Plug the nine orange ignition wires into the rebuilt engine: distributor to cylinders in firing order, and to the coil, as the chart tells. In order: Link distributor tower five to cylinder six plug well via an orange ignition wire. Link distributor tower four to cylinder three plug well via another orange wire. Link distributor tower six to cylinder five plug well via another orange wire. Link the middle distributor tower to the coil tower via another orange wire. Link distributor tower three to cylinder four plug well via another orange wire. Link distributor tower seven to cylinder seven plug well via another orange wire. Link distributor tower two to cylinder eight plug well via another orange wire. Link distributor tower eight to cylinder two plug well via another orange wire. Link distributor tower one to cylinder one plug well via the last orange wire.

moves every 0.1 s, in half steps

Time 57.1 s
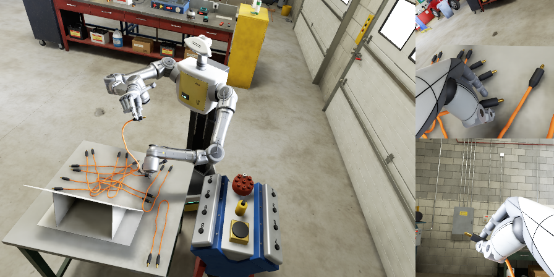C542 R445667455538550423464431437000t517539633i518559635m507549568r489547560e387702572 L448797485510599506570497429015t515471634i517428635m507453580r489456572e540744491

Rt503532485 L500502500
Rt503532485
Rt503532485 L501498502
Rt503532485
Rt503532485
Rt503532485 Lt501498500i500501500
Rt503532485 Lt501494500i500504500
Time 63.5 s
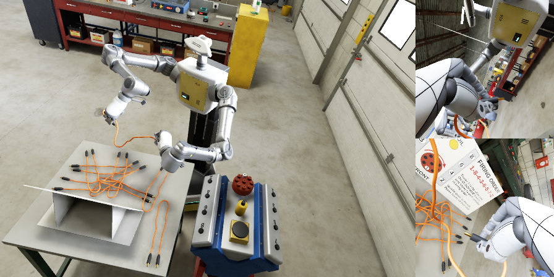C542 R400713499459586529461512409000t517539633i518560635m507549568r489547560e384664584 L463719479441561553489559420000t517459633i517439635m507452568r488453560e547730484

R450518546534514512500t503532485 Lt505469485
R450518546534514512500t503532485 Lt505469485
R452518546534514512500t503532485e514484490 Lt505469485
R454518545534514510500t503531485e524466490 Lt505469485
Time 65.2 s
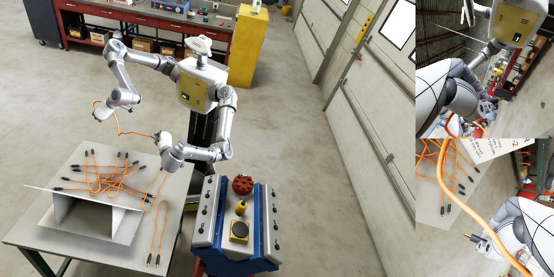C542 R382719516457560568443541428000t517538633i518559635m507549568r489547560e389657582 L463719479441561553489559420000t517459633i517439635m507452568r488453560e547730484

Rt504535484 Lt504469485
Rt504535484 Lt504469485
Rt504535483 Lt504469485
Rt504536483i507465480 Lt504469485
Rt504536483 Lt504469485
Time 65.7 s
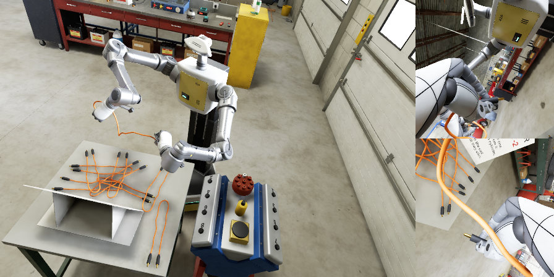C542 R382719516457560568443541428000t517539634i518559635m507549568r489547560e389657582 L463719479441561553489559420000t517459633i517439635m507452568r488453560e547730484

Rt504535483 Lt504469485
Rt504535483 Lt504469485
Rt504535483 Lt504469485
Rt504535483 Lt504470485
Rt504535483 Lt504470485
Rt504535483 Lt504469486
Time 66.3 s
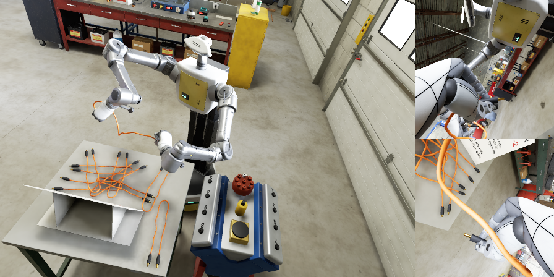C542 R382719516457560568443541428000t517539634i518559635m507549568r489547560e389657582 L463719479441561553489559420000t517459633i517439635m507452568r488453560e547730484

Rt504535483 Lt504470486
Rt504535483 Lt504470486
Rt504535483 Lt504469485
Rt504536483 Lt504469485
Rt504536483 Lt504469485
Rt504535483 Lt504469485
Rt504536483 Lt504469485
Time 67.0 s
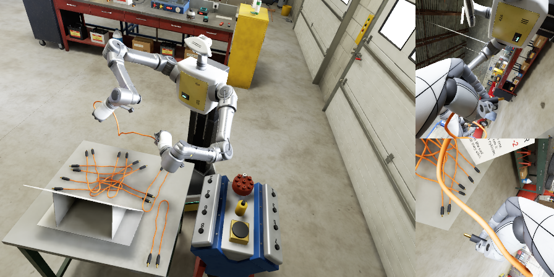C542 R382719516457560568443541428000t517539634i518559635m507549568r489547560e389657582 L463719479441561553489559420000t517459633i517439635m507452568r488453560e547730484

Rt504536483 Lt504469485
Rt504536483 Lt504469485
Rt504535483 Lt504469485
Rt504536483 Lt504469485
Rt504536483 Lt504469485
Rt504536483 Lt504470485
Rt504536483 Lt504470485
Rt504536483 Lt504469485
Rt504536483 Lt504470486
Rt504536483 Lt504470486
Rt504536483 Lt504470486
Rt504536483 Lt504470485
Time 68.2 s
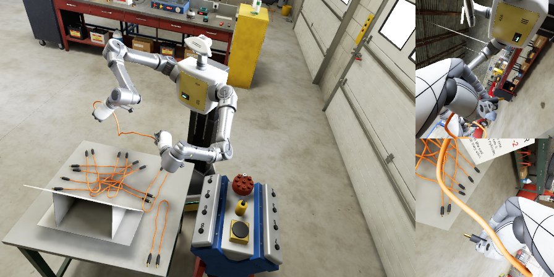C542 R382719516457560568443541428000t517539634i518559635m507549568r489547560e389657582 L463719479441561553489559420000t517459633i517439635m507452568r488453560e547730484

Rt504536483 Lt504470485
Rt504536483 Lt504470485
Rt504536483 Lt504470486
Rt504536483 Lt504470486
Rt504536483 Lt504470486
Rt504536483 Lt504470485
Rt504536483 Lt504470485
Rt504536483 Lt504470485
Rt504536483 Lt504470486
Rt504536483 Lt504470486
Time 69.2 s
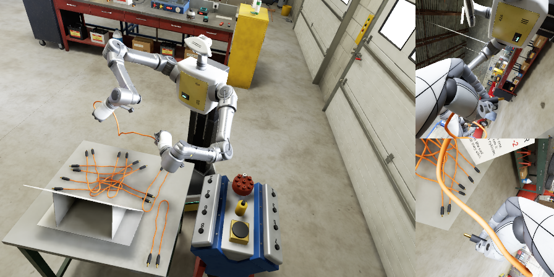C542 R382719516457560568443541428000t517539634i518559635m507549568r489547560e389657582 L463719479441561553489559420000t517459633i517439635m507452568r488453560e547730484

Rt504536483 Lt504470486
Rt504536483 Lt504470485
Rt504536483 Lt504470485
Rt504536483 Lt504470485
Rt504536483 Lt504470486
Rt504536483 Lt504470486
Rt504536483 Lt504470486
Rt504536483 Lt504470485
Rt504536483 Lt504470485
Rt504536483 Lt504470485
Rt504536483 Lt504470486
Rt504536483 Lt504470486
Rt504536483 Lt504470486
Rt504536483 Lt504470486
Rt504536483 Lt504470485
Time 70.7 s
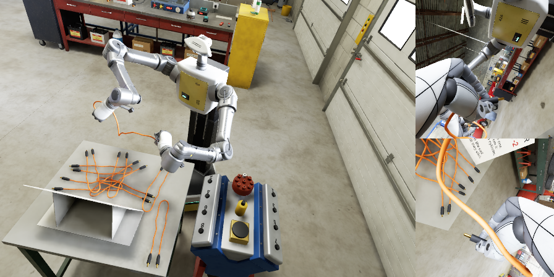C542 R382719516457560568443541428000t517539634i518559635m507549568r489547560e389657582 L463719479441561553489559420000t517459633i517439635m507452568r488453560e547730484

Rt504536483 Lt504470485
Rt504536483 Lt504470485
Rt504536483 Lt504470486
Rt504536483 Lt504470486
Rt504536483 Lt504470486
Rt504536483 Lt504470486
Rt504536483 Lt504470486
Rt504536483 Lt504470486
Rt504536483 Lt504470486
Rt504536483 Lt504470486
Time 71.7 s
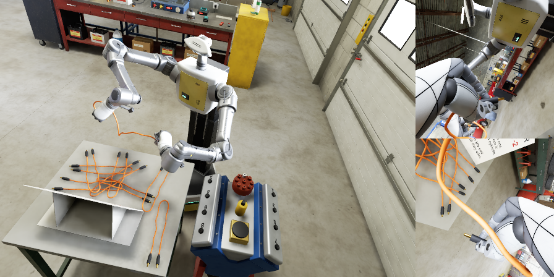C542 R382719516457560568443541428000t517539634i518559635m507549568r489547560e389657582 L463719479441561553489559420000t517459633i517439635m507452568r488453560e547730484

Rt504536483 Lt504470486
Rt504536483 Lt504470486
Rt504536483 Lt504470486
Rt504536483 Lt504470486
Rt504536483 Lt504470486
Rt504536483 Lt504470486i507532482
Rt504536483 Lt504470486
Rt504536483 Lt504470486
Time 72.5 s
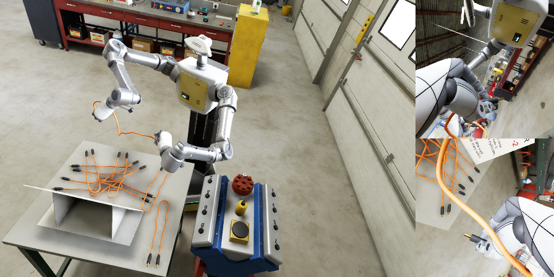C542 R382719516457560568443541428000t517539634i518559635m507549568r489547560e389657582 L463719479441561553489559420000t517459633i517439635m507452568r488453560e547730484

Rt504536483 Lt504470486
Rt504536483 Lt504470486
Rt504536483 Lt504470486
Rt504536483 Lt504470486
Rt504536483 Lt504470486
Rt504536483 Lt504470486
Rt504536483 Lt504470486
Rt504536483 Lt504470486
Rt504536483 Lt504470486
Rt504536483 Lt504470486
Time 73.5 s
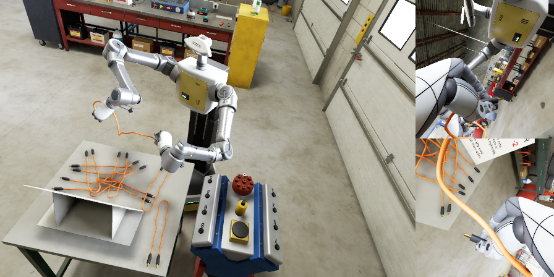C542 R382719516457560568443541428000t517539634i518559635m507549568r489547560e389657582 L463719479441561553489559420000t517459633i517439635m507452568r488453560e547730484

Rt504536483 Lt504470486
Rt504536483 Lt504470486
Rt504536483 Lt504470486
Rt504536483 Lt504470486
Rt504536483 Lt504470486
Rt504536483 Lt504470486
Rt504536483 Lt504470486
Rt504536483 Lt504470486
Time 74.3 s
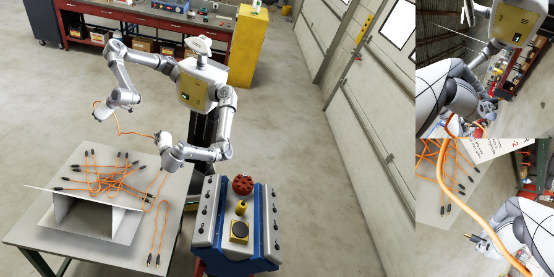C542 R382719516457560568443541428000t517539634i518559635m507549568r489547560e389657582 L463719479441561553489559420000t517459633i517439635m507452568r488453560e547730484

Rt504536483 Lt504470486
Rt504536483 Lt503470486
Rt504536483 Lt503470486
Rt504536483 Lt503470486
Rt504536483 Lt503470486
Rt504536483 Lt503470486
Rt504536483 Lt503470486
Rt504536483 Lt503470486
Rt504536483 Lt503470486
Rt504536483 Lt503470486
Rt504536483 Lt503470486
Rt504536483 Lt503470486 B500501502
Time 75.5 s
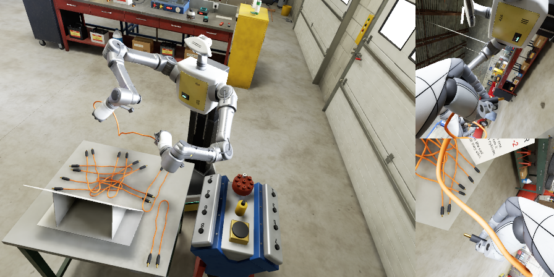C542 R382719516457560568443541428000t517539634i518559635m507549568r489547560e389657582 L463719479441561553489559420000t517459633i517439635m507452568r488453560e547730484

Rt504536483 Lt503470486 B499505510
Rt504536483 Lt503470486 B498511522
Rt504536483 Lt503470486 B497518535
Rt504536483 Lt503470486 B496524547
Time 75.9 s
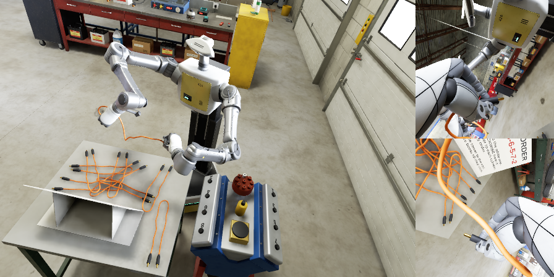C542 R395720505453560564449541424000t517539634i518559635m507549568r489547560e395657573 L478719474438562548495558419000t517459633i517439635m507452568r488453560e559730484

Rt504536483 Lt503470486 B494529557
Rt504536483 Lt503470486 B493533566
Rt504536483 Lt503470486 B492536573
Rt504536483 Lt503470486 B491538578
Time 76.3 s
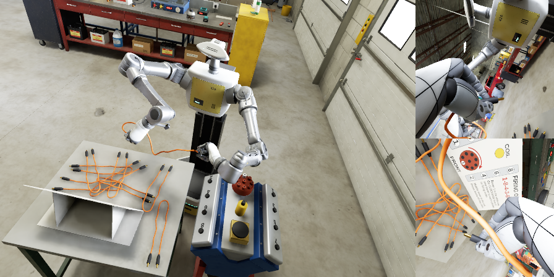C542 R435719478441560554465541416000t517539634i518559635m507549568r489547560e420656547 L522719464429562535511559420000t517459633i517439635m507452568r488453560e597730490

Rt504536483 Lt503470486 B491540580
Rt504536483 Lt503470486 B491539580
Rt504536483 Lt503470486 B492538578
Rt504536483 Lt503470486 B492536574
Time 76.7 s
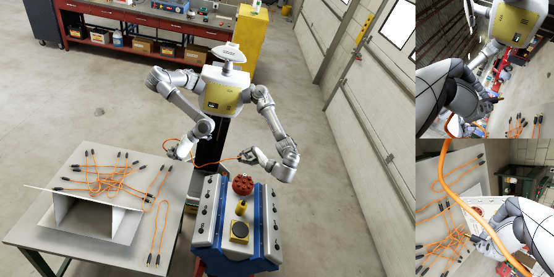C542 R487719458430559539484541410000t517539634i518559635m507549568r489547560e456656522 L575720464423561518529559424000t517459633i517439635m507452568r488453560e642730507

Rt504536483 Lt503470486 B493534567
Rt504536483 Lt503470486 B494529558
R495500503499500498500t504536483 Lt503470486 B495524548
R492500502t504536483 Lt503470486 B496518537
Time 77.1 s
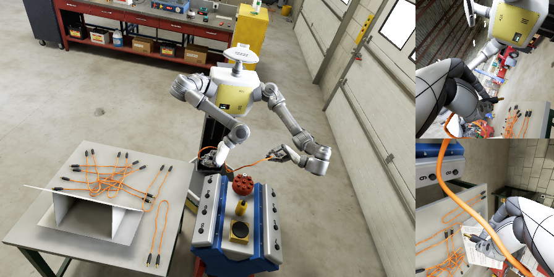C542 R525719452425560528499541409000t517539634i518559635m507549568r489547560e486657509 L611719472421561505541559430000t517459633i517439635m507452568r488453560e672730526

Rt504536483 Lt503470486 B498512525
Rt504536483 Lt503470486
Rt504536483 Lt503470486
Rt504536483 Lt503470486
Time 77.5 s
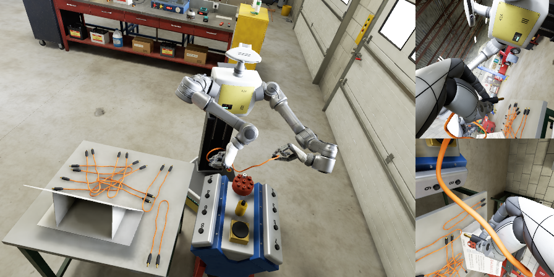C542 R531719451424560525502541409000t517539634i518559635m507549568r489547560e494657506 L617719473421561503543559431000t517459633i517439635m507452568r488453560e679730531

Rt504536483 Lt503470486
Rt504536483 Lt503470486
Rt504536483 Lt503470486i507533482
Rt504536483 Lt503470486
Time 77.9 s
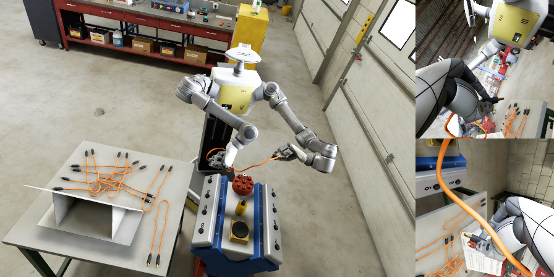C542 R532719451424560525502541409000t517539634i518559635m507549568r489547560e494657506 L617719474421561503543559431000t517459633i517439635m507452568r488453560e679730531

Rt504536483 Lt503470486
Rt504536483 Lt503470486
Rt504536483 Lt503470486
Rt504536483 Lt503470486
Rt504536483 Lt503470486
Rt504536483 Lt503470486
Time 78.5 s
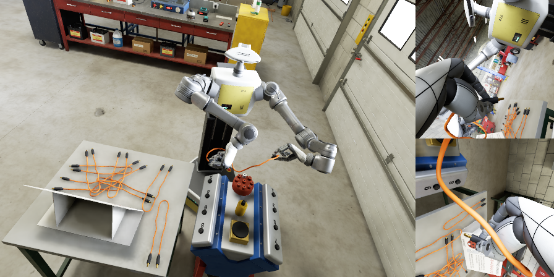C542 R531719451424560525502541409000t517539634i518559635m507549568r489547560e494657506 L617719473421561503543559431000t517459633i517439635m507452568r488453560e679730531

Rt504536483 Lt503470486
Rt504536483 Lt503470486
Rt504536483 Lt503470486
Rt504536483 Lt503470486
Rt504536483 Lt503470486
Rt504536483 Lt503470486
Rt504536483 Lt503470486
Rt504536483 Lt503470486
Rt504536483 Lt503470486
Rt504536483 Lt503470486
Rt504536483 Lt503470486
Rt504536483 Lt503470486
Rt504536483 Lt503470486
Rt504536483 Lt503470486
Rt504536483 Lt503470486
Rt504536483 Lt503470486
Rt504536483 Lt503470486
Rt504536483 Lt503470486
Rt504536483 Lt503470486
Rt504536483 Lt503470486
Rt504536483 Lt503470486
Rt504536483 Lt503470486
Rt504536483 Lt503470486
Rt504536483 Lt503470486
Rt504536483 Lt503470486
Rt504536483 Lt503470486
Rt504536483 Lt503470486
Rt504536483 Lt503470486
Rt504536483 Lt503470486
Rt504536483 Lt503470486
Rt504536483 Lt503470486
Rt504536483 Lt502470486
Rt504536483 Lt502470486
Rt504536483 Lt502470486
Rt504536483 Lt502470486
Rt504536483 Lt502470486
Rt504536483 Lt502470486
Rt504536483 Lt502470486
Rt504536483 Lt502470486
R499500502t504536483 L497500503t502470486
R496510501496500499500t504536483 L493506504496498499500t502470486
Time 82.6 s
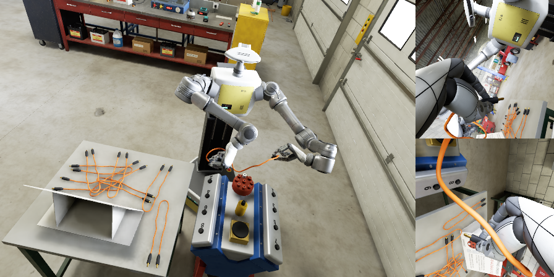C542 R531720451424560525502541409000t517539634i518559635m507549568r489547560e494657506 L617720473421561503543558431000t517459633i517439635m507452568r488453560e679730531

R495524497493500498500t504536483 L485516504493498498500t502470486
R490544492487500497500t504536483 L474532503486496495500t502470486
R489560488481500499500t504536483 L463546501480496493500t502470486
R486572487479500497500t504536483 L459554500475496492500t502470486
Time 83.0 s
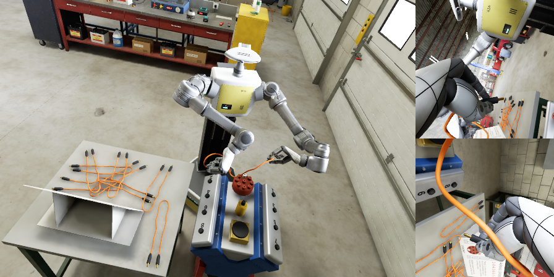C542 R530728449425563520502533406000t517539634i518559635m507549568r489547560e492661505 L612726473423564496546551427000t517459633i517439635m507452568r488453560e679734532

R486576487478498495500t504536483 L457556501475498492500t502470486
R486578487476498496500t504536483e491544488 L455558501473498492500t502470486
R486578487476500496500t504536483 L455558503473500492500t502470486
R488576487476500496500t504536483 L457558503473502492500t502470486e485526506
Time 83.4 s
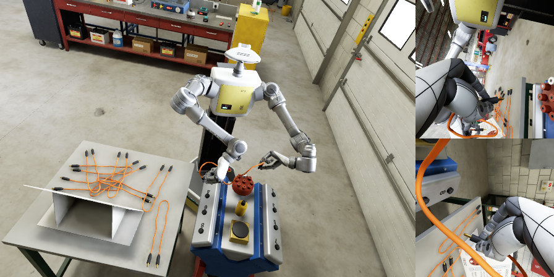C542 R527747444427568509503515401000t517539634i518559635m507549568r489547560e490670502 L602741472428567482550531419000t517459633i517439635m507452568r488453560e676741534

R488578487476500496500t504536483 L459560500474502494500t502470486e485526506
R486580487476498496500t504536483 L461562500472504495500t502470486
R486580487476498496500t504536483 L466566503474504494500t502470486
R486578487476500496500t504536483e501562489 L472564503474504496500t502470486
